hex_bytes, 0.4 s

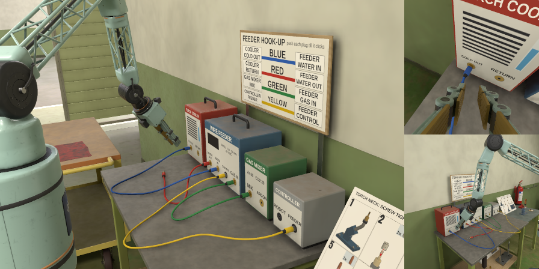R -166 597 1771, 44 80 41, 68 0 -74, 28. Camera 726, -2 31 95, 100 5 0

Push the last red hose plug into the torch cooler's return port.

65892A6F29FF809533D77
